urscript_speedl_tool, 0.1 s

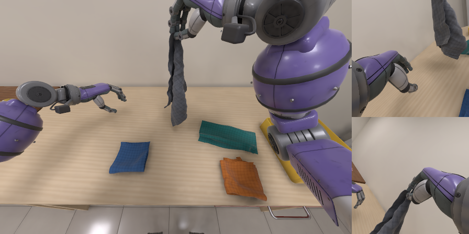R 2 78 356, -46 71 54, -46 -71 54, 0, tips 16 43 122, 21 58 124, 4 57 125, -12 55 122. L -242 332 370, 34 92 21, -50 36 -79, 44, tips 15 -18 124, 21 -77 125, 4 -77 125, -13 -77 122. Base. Head 0 48. Camera 1291, 0 74 67, 100 0 0

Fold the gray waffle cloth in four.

speedl(in_tool([0.000, 0.000, 0.000, 0.00, 0.00, 0.00]), a=5) # right
rq_move(255) # right
set_thumb([0.000, 0.000, 0.000]) # right
set_index([0.000, 0.000, 0.000]) # right
set_middle([0.000, 0.000, 0.000]) # right
set_ring([0.000, 0.000, 0.000]) # right
speedl(in_tool([0.057, 0.005, 0.005, 0.10, 0.14, -0.60]), a=5) # left
rq_move(143) # left
set_thumb([0.000, 0.038, 0.000]) # left
set_index([0.000, -0.019, 0.010]) # left
set_middle([0.000, 0.000, 0.000]) # left
set_ring([0.000, 0.000, 0.000]) # left
set_base([0.000, 0.000, 0.00])
set_head([0.00, 0.00])
